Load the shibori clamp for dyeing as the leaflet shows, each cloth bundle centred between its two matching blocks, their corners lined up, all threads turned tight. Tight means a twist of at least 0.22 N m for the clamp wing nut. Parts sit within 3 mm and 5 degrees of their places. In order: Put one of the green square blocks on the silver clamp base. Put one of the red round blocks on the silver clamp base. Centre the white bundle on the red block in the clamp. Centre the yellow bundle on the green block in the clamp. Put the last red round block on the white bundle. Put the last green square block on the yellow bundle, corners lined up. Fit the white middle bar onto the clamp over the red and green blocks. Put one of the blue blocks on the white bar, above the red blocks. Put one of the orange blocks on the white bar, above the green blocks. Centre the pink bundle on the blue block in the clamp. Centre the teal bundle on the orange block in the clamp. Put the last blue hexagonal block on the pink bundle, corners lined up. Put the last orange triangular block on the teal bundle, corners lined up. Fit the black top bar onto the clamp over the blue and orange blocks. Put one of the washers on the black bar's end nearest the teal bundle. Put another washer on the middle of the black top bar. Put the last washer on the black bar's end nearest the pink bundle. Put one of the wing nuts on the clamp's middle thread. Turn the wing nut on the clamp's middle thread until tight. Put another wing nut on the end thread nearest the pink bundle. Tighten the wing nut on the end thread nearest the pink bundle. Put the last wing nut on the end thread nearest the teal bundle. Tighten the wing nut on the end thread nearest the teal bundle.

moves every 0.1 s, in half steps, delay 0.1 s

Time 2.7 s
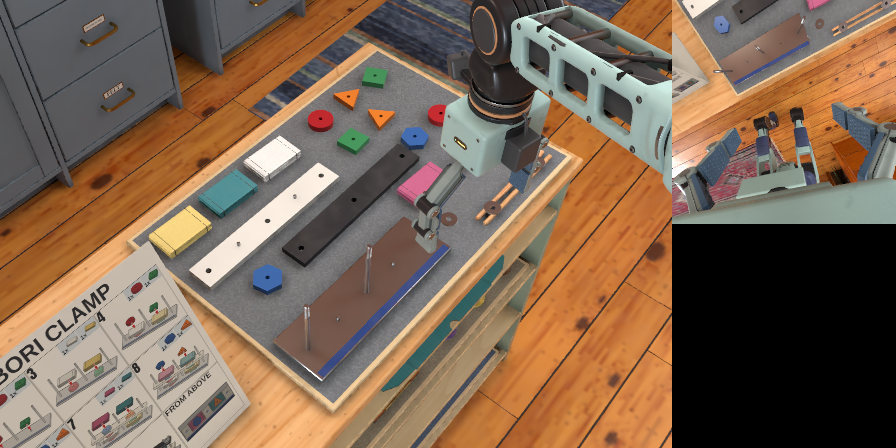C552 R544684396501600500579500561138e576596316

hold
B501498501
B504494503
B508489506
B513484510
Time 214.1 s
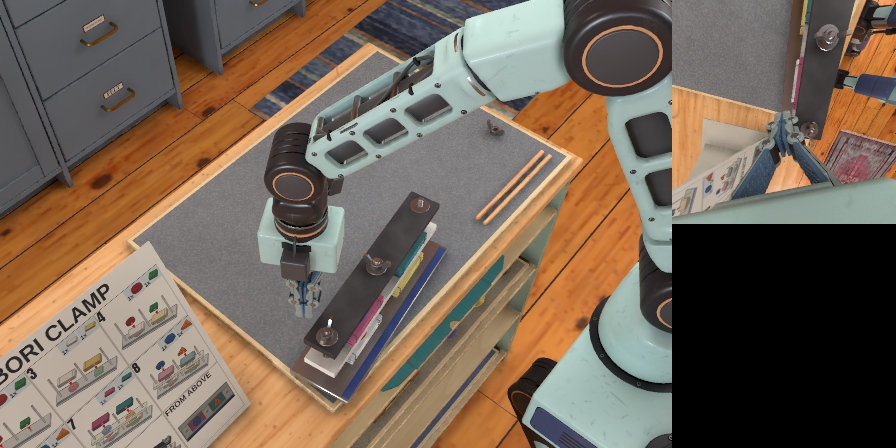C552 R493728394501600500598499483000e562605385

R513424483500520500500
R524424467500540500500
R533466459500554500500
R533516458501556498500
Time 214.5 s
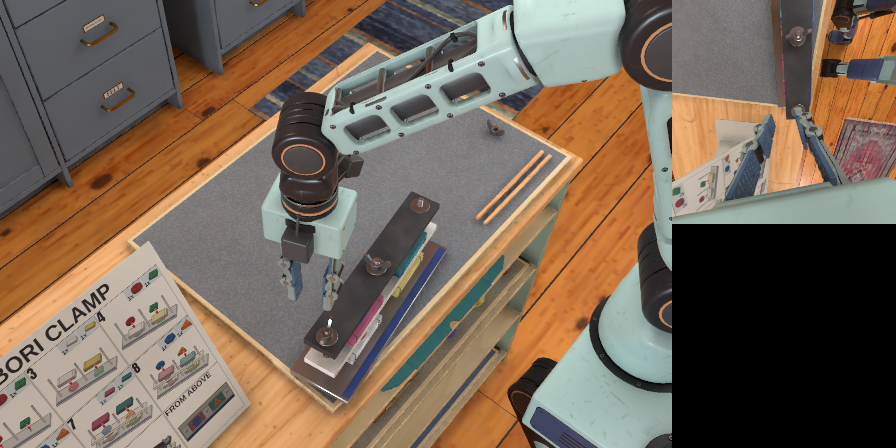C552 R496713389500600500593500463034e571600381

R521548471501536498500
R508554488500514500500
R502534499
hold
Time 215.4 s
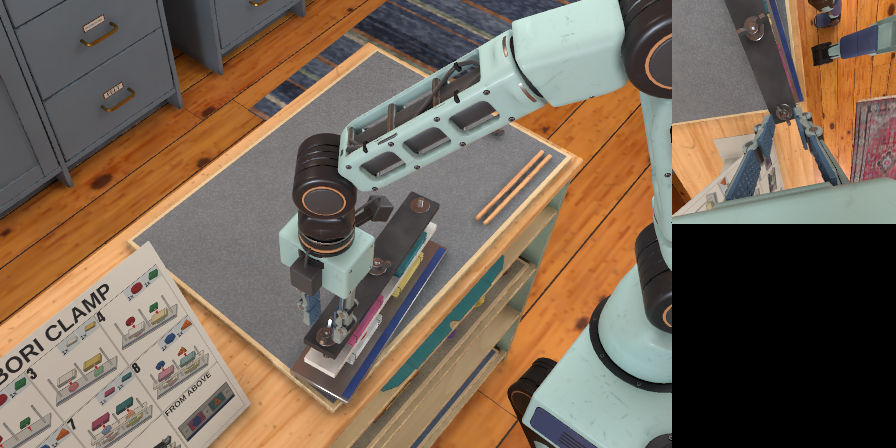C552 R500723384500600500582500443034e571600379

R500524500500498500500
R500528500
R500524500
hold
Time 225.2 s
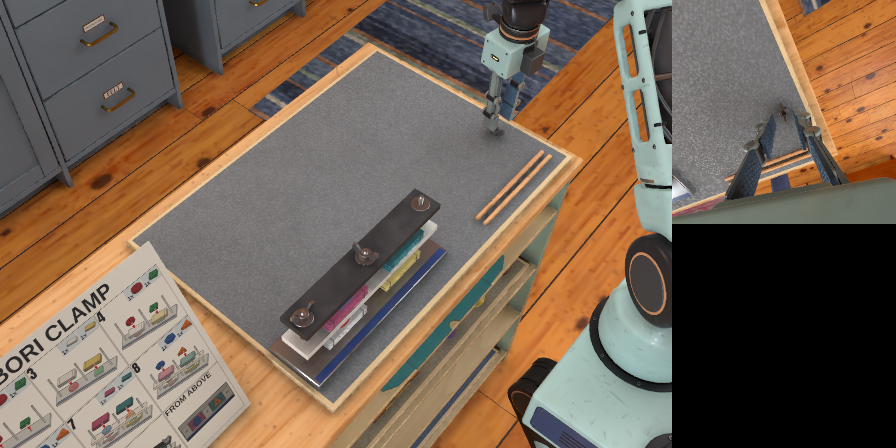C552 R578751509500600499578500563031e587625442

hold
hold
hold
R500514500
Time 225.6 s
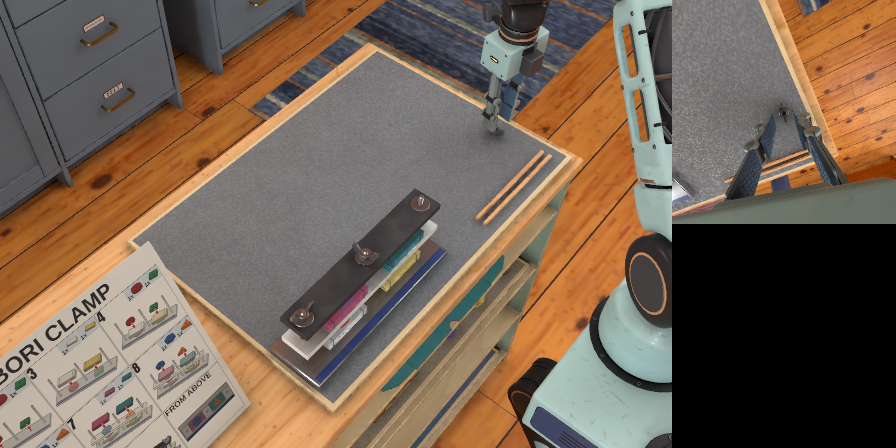C552 R577751509500600500578500563031e587625442

R500528500
R500534500
R500530500
R500518500
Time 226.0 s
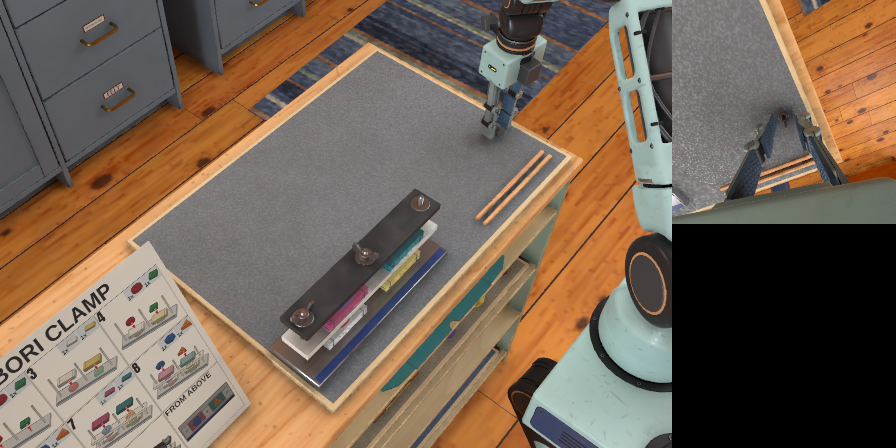C552 R577757509501600500578500563031e586627444

hold
hold
R500500500500500500469
hold
hold
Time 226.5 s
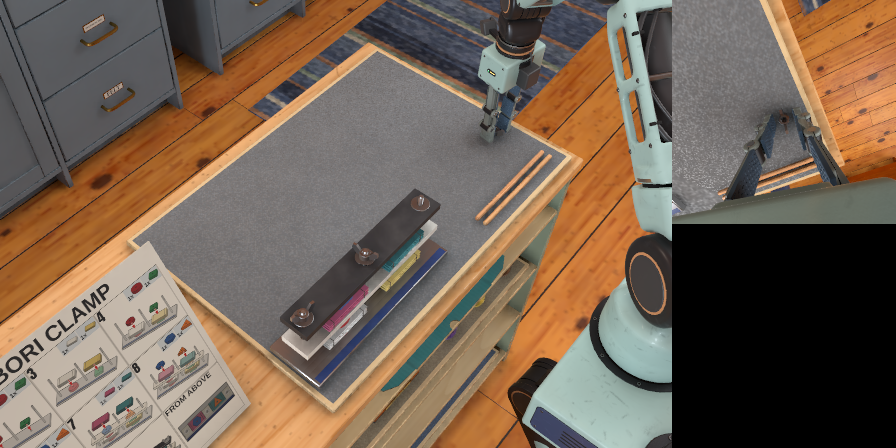C552 R577758509500600500578500563030e586628445

hold
hold
hold
R500496500
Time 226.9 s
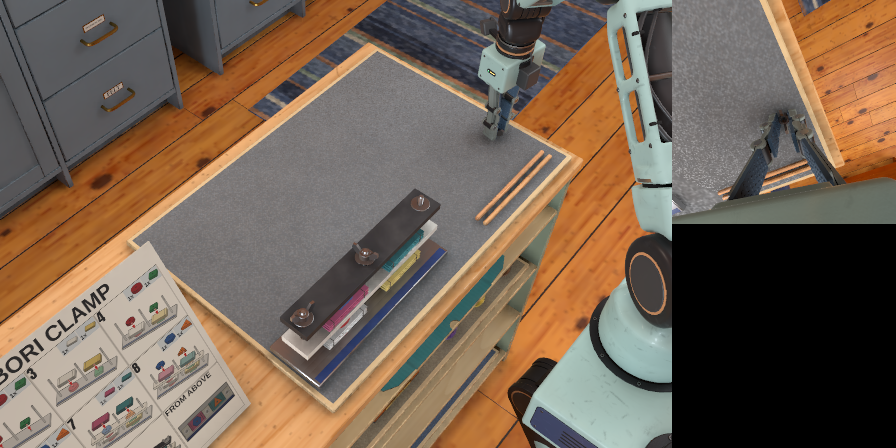C552 R577758509500600500578500563016e586628445

R500472500
R497444497500496500500
R486424477500484500500
R470420454500470500500
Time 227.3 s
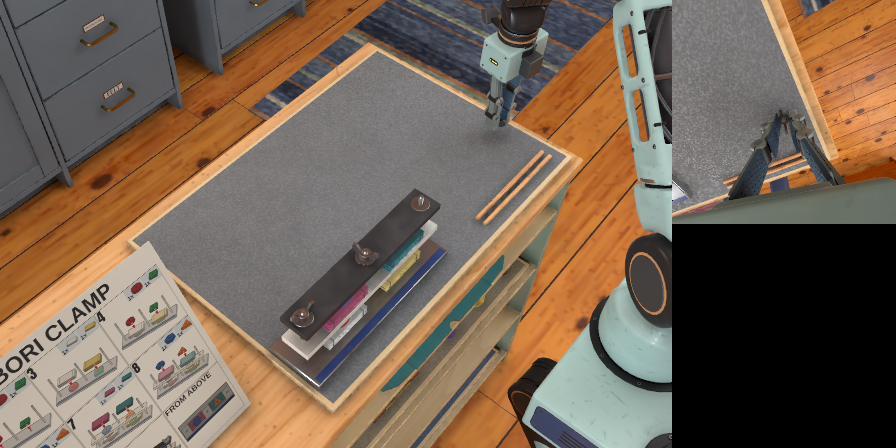C552 R577750508500600500576500565016e587625442

R457428431500458500500
R449444418498448499500
R446456414498444499500
R443460410498442499500
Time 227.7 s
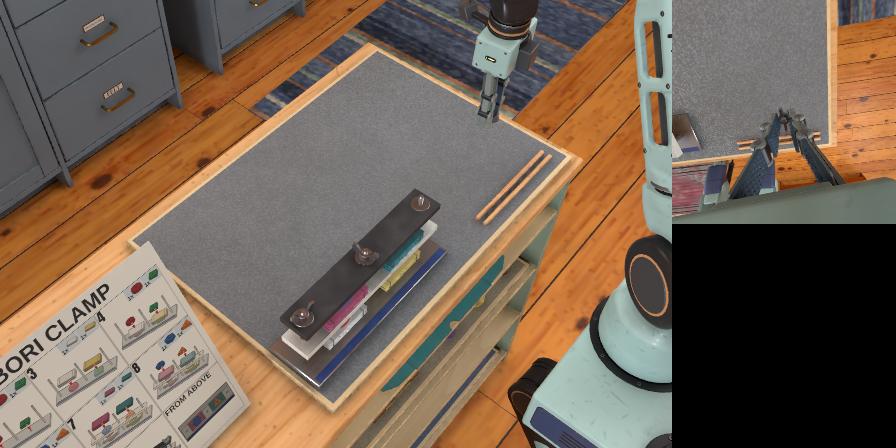C552 R567736493500600501550499586016e588613428

R445462411498442499500
R443462410498442499500
R445462411498444499500
R443462410498442499500
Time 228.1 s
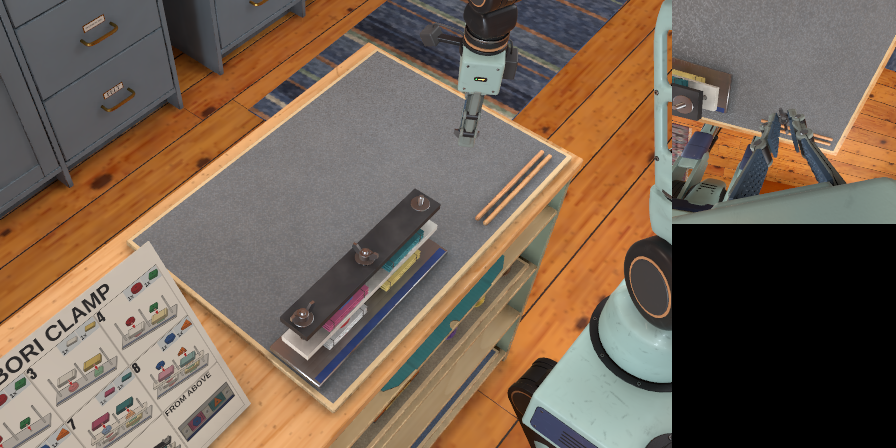C552 R555728474500600501509499600016e588604414

R443464410498440499500
R445466411498442499500
R443472409498442499500
R446482414498444499500
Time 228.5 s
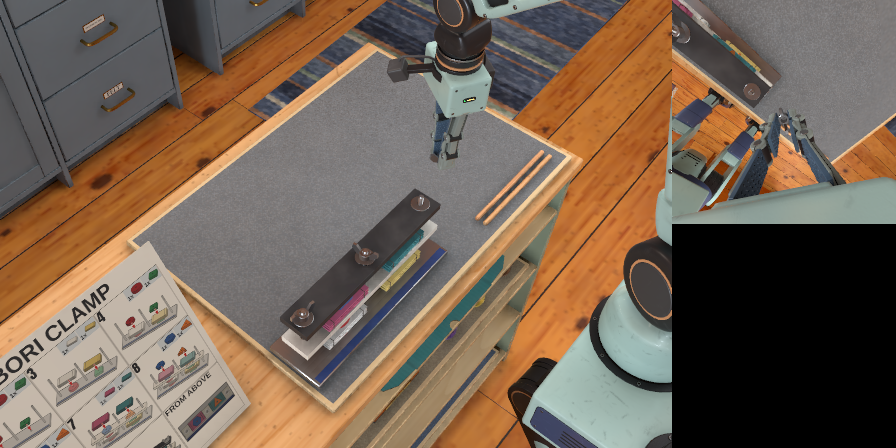C552 R543720454501600501466499594016e590599401

R462510439498460501500
R478534467498480501500
R491530487498492501500
hold
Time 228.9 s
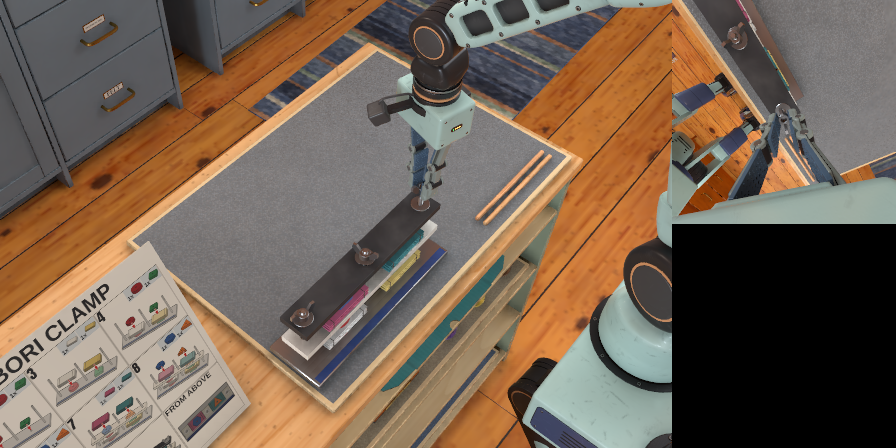C552 R536723443501600500443500582016e589598397

hold
hold
hold
hold
R500512500
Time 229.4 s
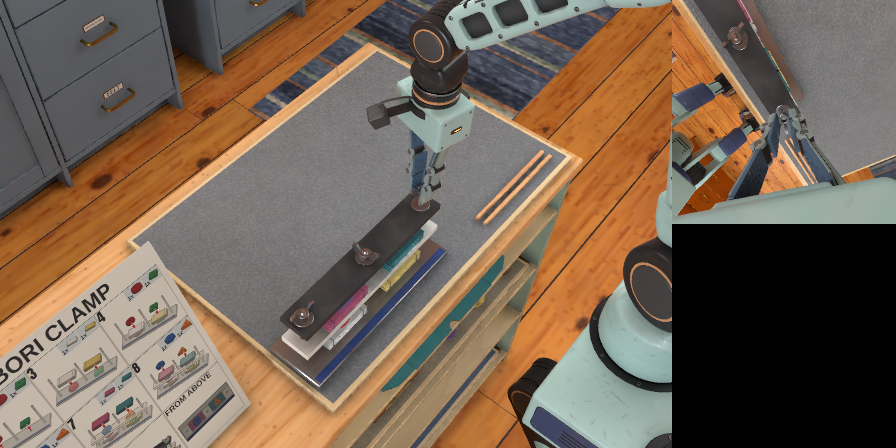C552 R536723443500600500443500582016e588598398

R500522500
R500526500
R501522502
R500520500
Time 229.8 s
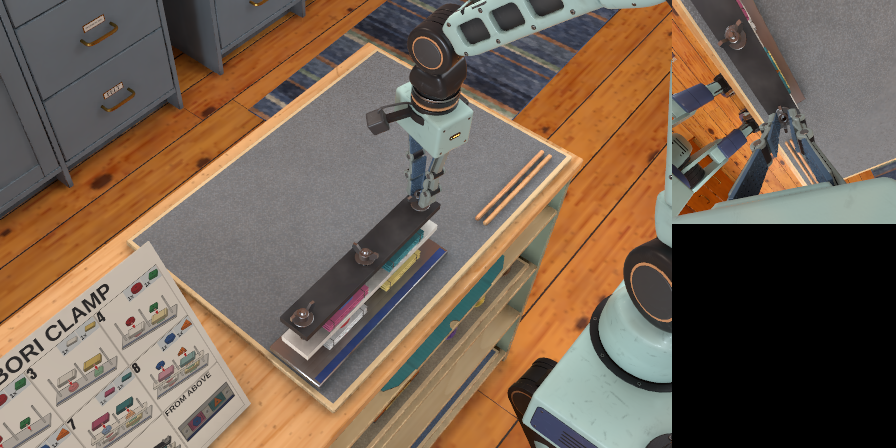C552 R536726443500600500443500582016e587599400

hold
hold
R500502500
hold
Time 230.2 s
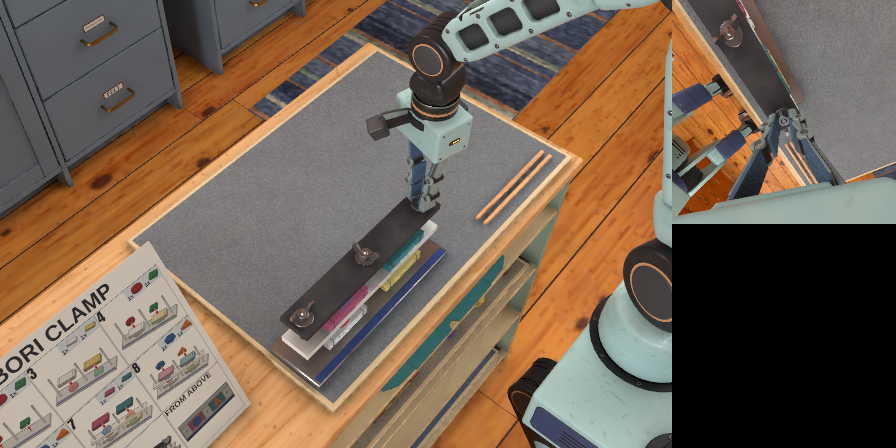C552 R536728443500600500443500582016e586599401

R500502500
R500504500
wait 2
R500504500500500500510
R500504500500500500508
hold
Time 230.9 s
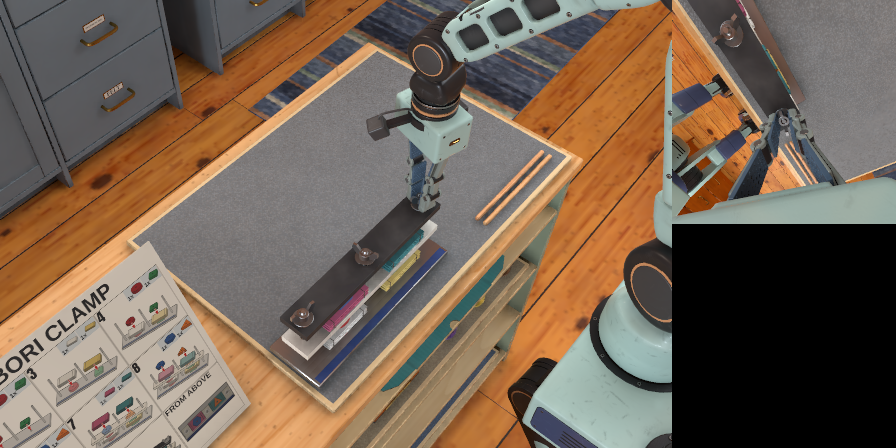C552 R536729443500600500443500582018e586599401

hold
R507496506
R521494514
R533490522
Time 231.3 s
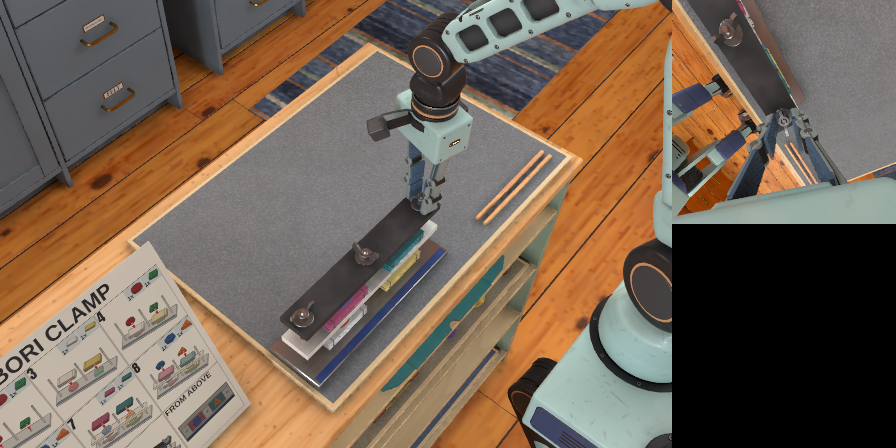C552 R536729443500600500443500582024e587599401

R538490526
R529492521
R514496510
hold
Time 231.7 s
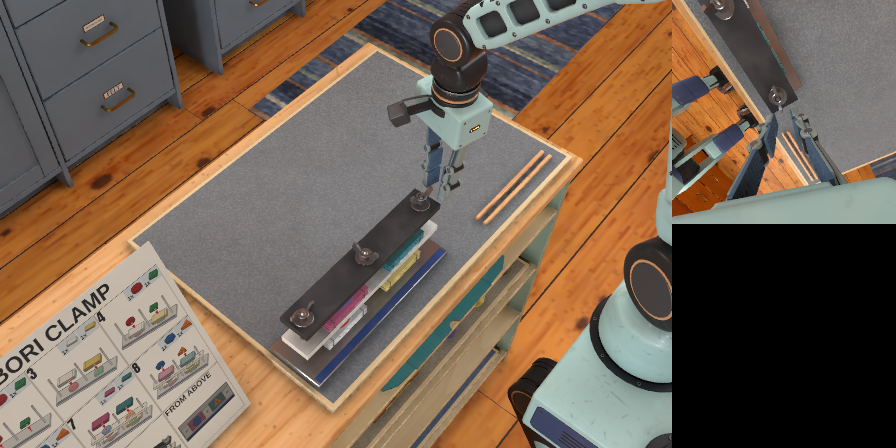C552 R543727448500600500443500582024e590599400

R500500500
hold
R500500500500500500476
hold
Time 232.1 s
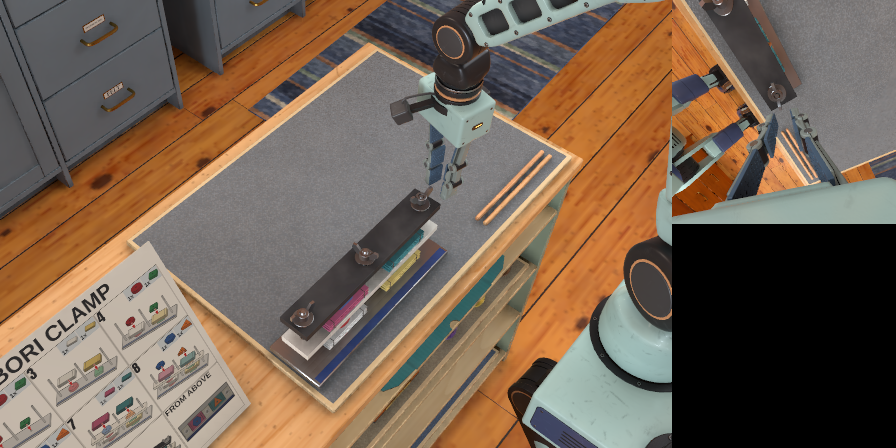C552 R544727448500600500443500582024e590599400

hold
hold
hold
hold
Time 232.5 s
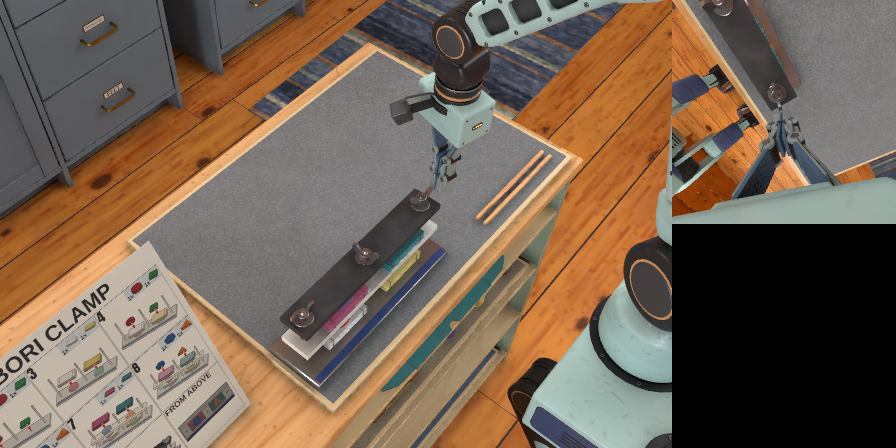C552 R544727448500600500443500582000e590599400

R491502510
R473504528
R467506528
R471504508
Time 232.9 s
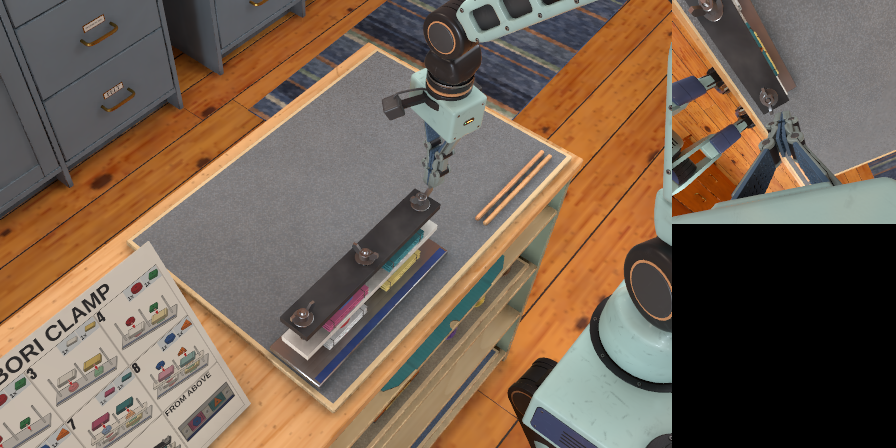C552 R540727452500600500443500582000e588600403

R490500483500500500500
R517498470
R533500458
R533500445
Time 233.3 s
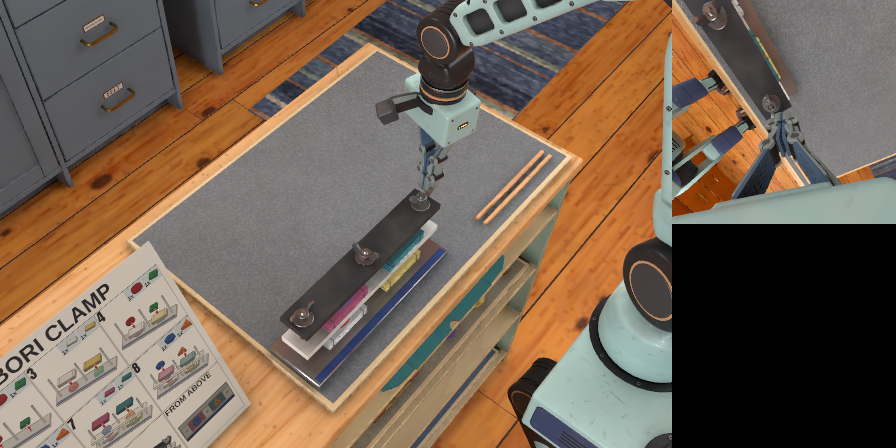C552 R540727448500600500443500582000e587600403

R504500435
R457500442
R435502466
R439502503
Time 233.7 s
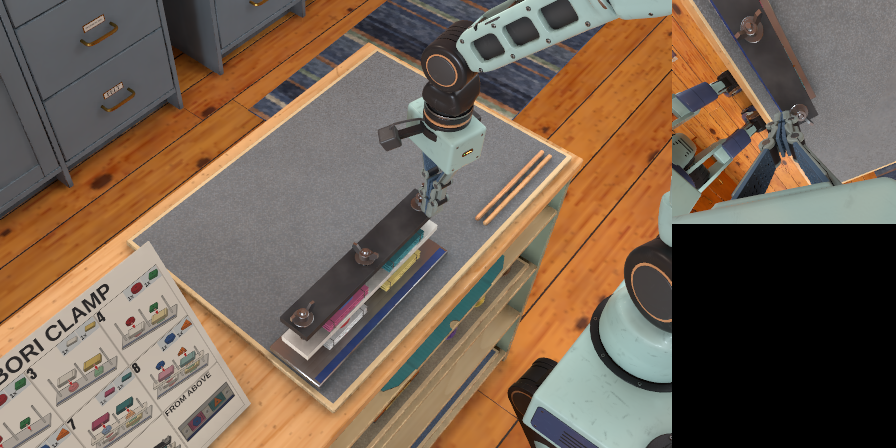C552 R537727436500600500443500582000e589598396

R455500539
R469500558
R496500565
R543502558
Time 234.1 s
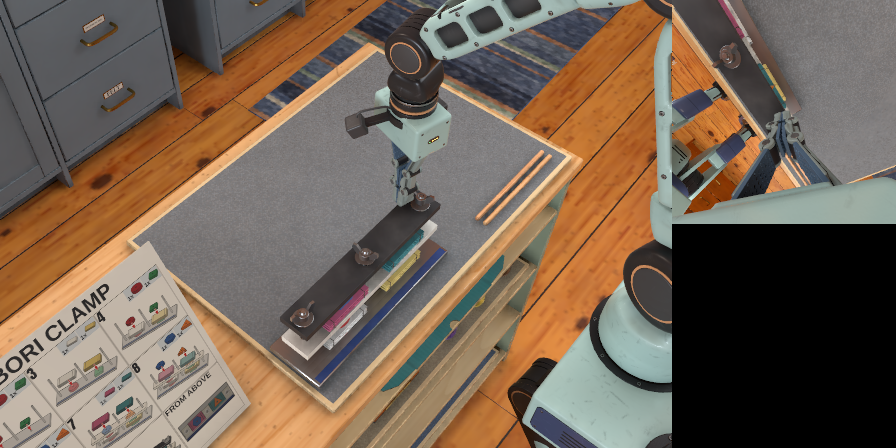C552 R529728444501600500443501582000e583601403

R567500536
R563500499
R545502461
R531500442
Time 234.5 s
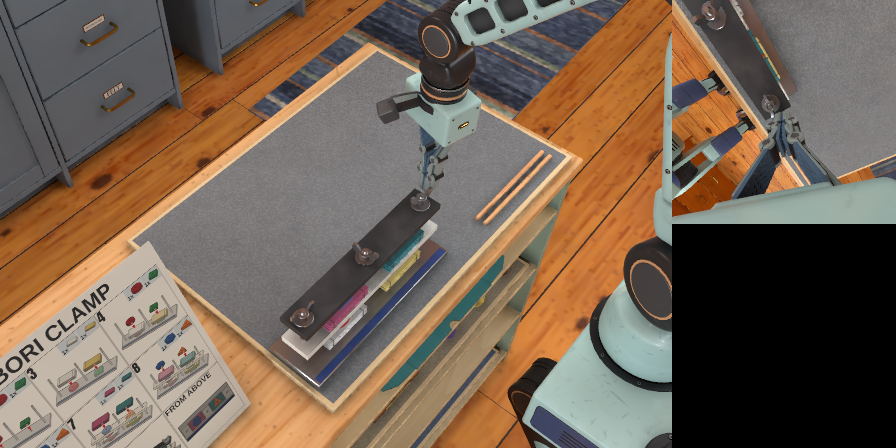C552 R540728448500600500443500582000e588600404

R504500437
R457500440
R433502464
R439500503
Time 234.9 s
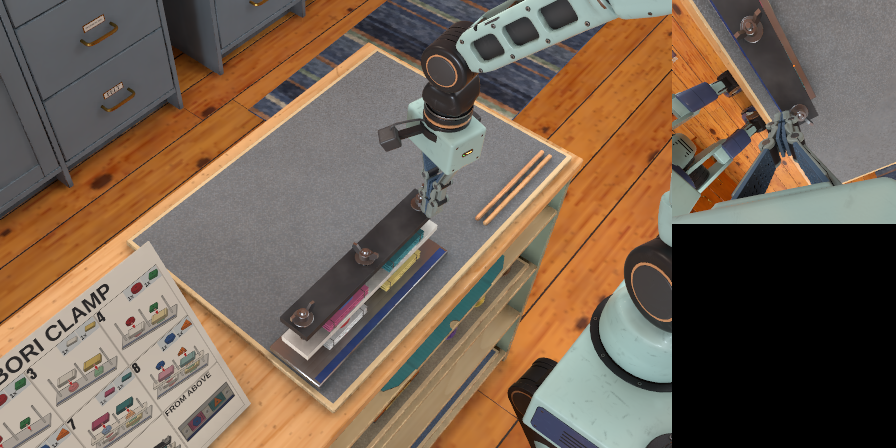C552 R537728436500600500443500582000e589598396

R455500539
R468502559
R496502563
R543502558
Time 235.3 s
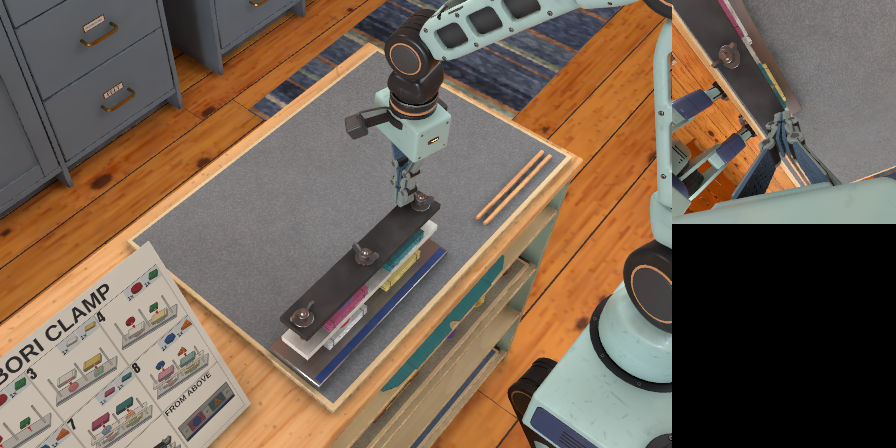C552 R529728444501600500443501582000e583601404

R569498535
R561498499
R542502462
R531502442
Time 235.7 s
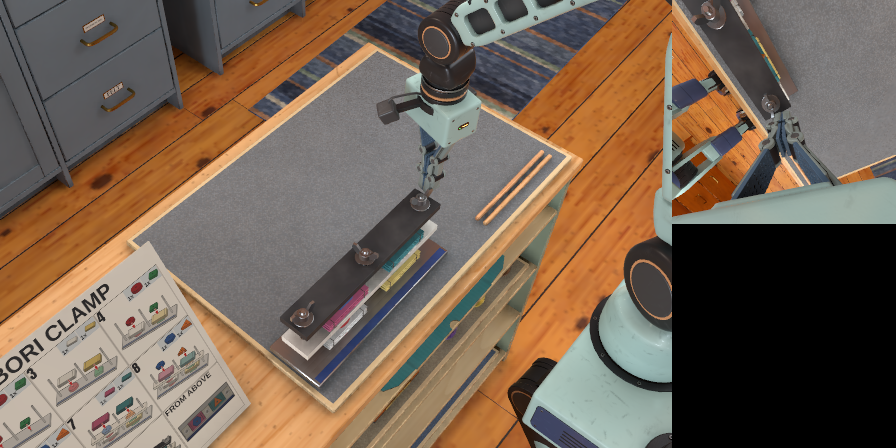C552 R540728448500600500443500582000e588600404

R506500435
R457500442
R433502466
R439500503
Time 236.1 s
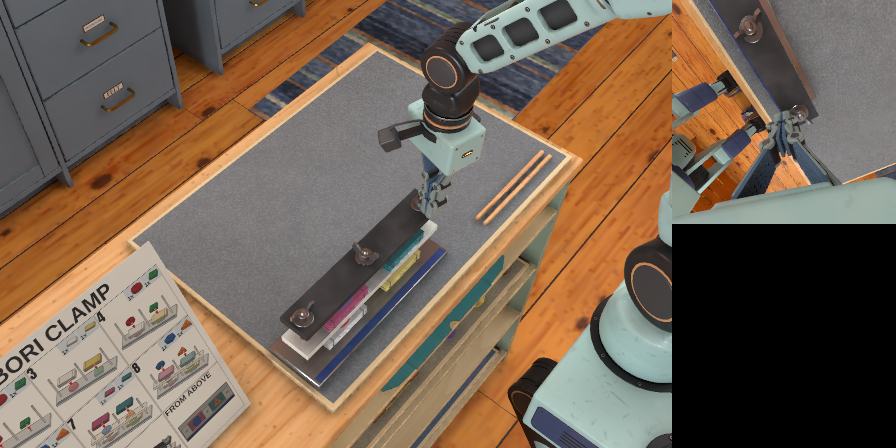C552 R537728436500600500443500582000e589598397

R456500537
R468500559
R499500562
R545502553
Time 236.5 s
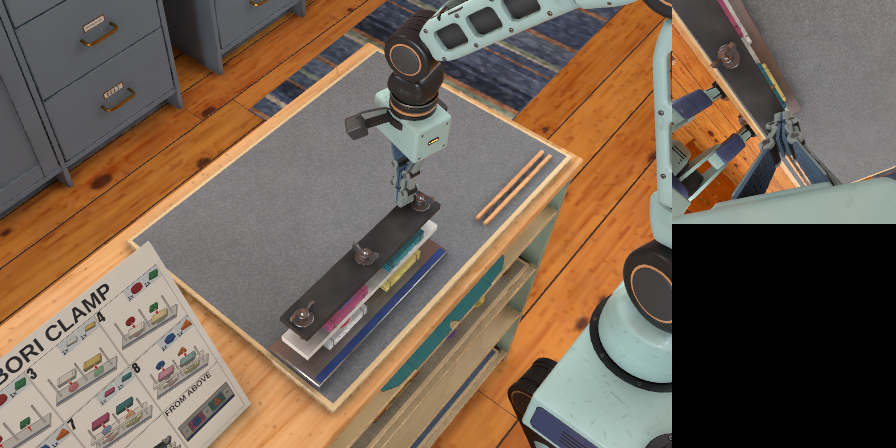C552 R529728444501600500443501582000e583601404

R560494536
R535482516
R506476487
R492480456
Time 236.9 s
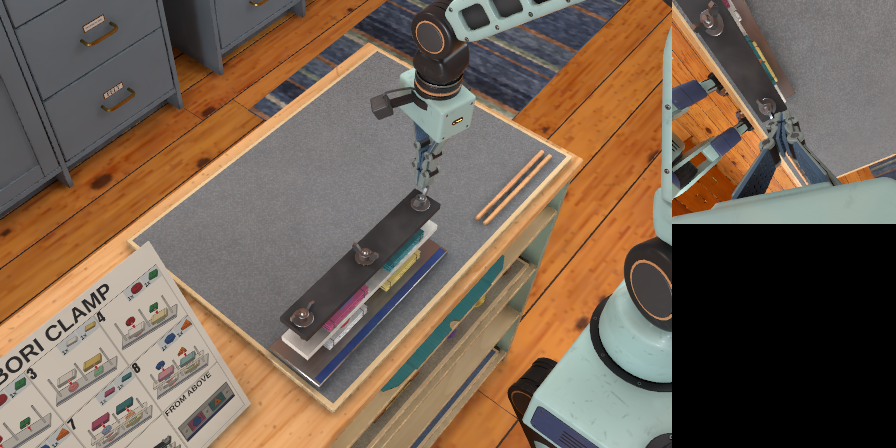C552 R537726450500600499443500582000e587600405

R494488450
R497496474
hold
hold
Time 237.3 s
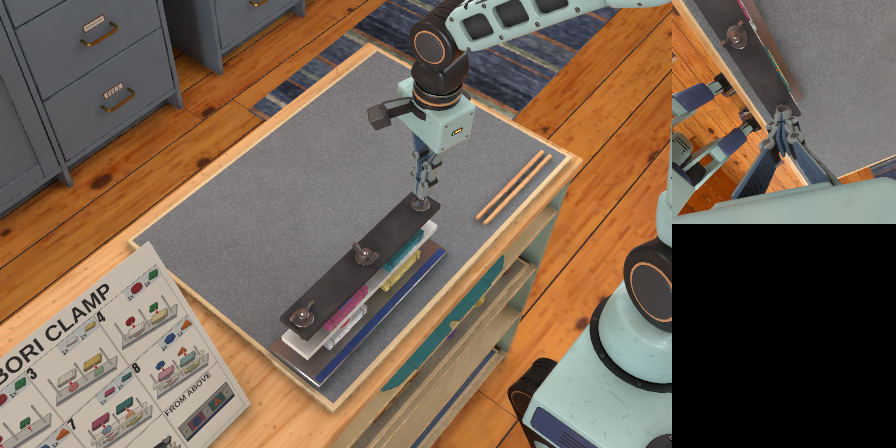C552 R536724443500600500443500582000e588598398

hold
R500500500500500500534
hold
hold
